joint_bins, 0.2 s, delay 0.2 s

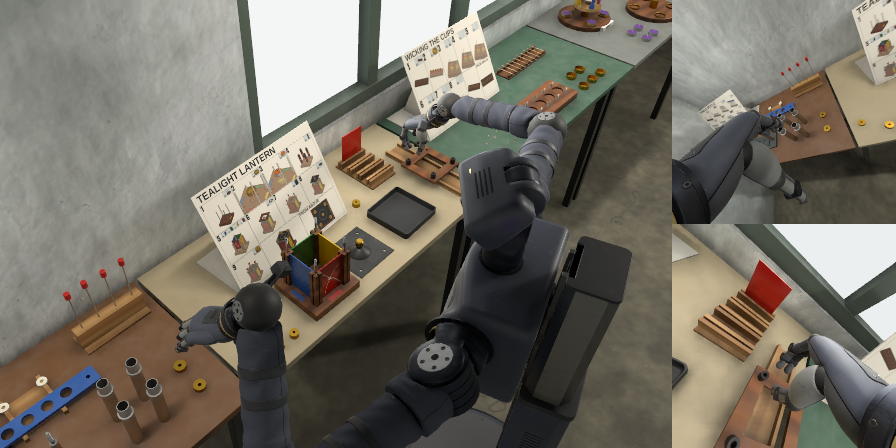R joints 60 93 -75 76 95 -40 0, 456 -681 80, -2 0 -100, 96 -29 -2, 25, tips 15 26 124, 24 66 125, 6 66 125, -10 41 56, -22 42 51. L joints 67 64 -18 120 76 -113 38, 442 343 347, 0 0 -100, -100 0 0, 96, tips 15 12 123, 21 -106 124, 4 -106 125, -13 -107 122, -28 -104 102. Torso joints 608. Base. Camera -26 826 1287, 32 -64 -70, -90 -45 0

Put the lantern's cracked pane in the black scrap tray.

141 133 127 165 101 111 168 68 128 128 128 128 128 128 128 128 128 128 128 129 128 128 128 128 128 128 128 128 128 128 255 128 128 128 128 128 128 128 128 128 128 128 128 128 128 128 128 128 128 128
